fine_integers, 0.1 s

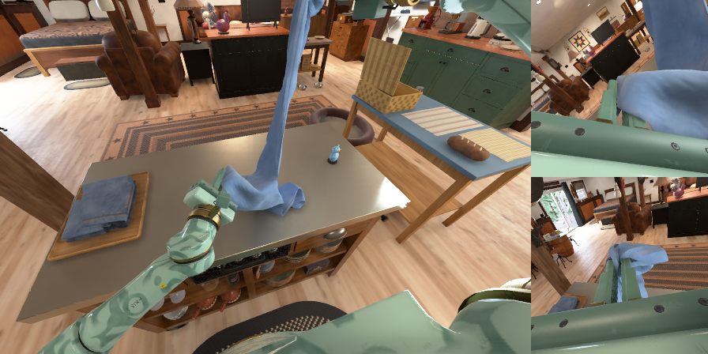R 507 -242 1491, 93 35 -12, 35 -94 -1, 7. L 486 -25 1134, 90 -43 -2, -29 -59 -76, 8. Base. Head -17 46. Camera 110 -24 1497, 67 -21 -72, -29 -96 0
50703,-24173,149074,-21502,-3791,-19032,715,48632,-2517,113415,-16374,12464,-19771,840,0,0,0,-2994,7994

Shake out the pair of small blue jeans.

50703,-25741,147131,-21952,-3863,-18581,788,48562,-1529,115131,-14935,13552,-18958,718,-20,12,1,-2991,7987
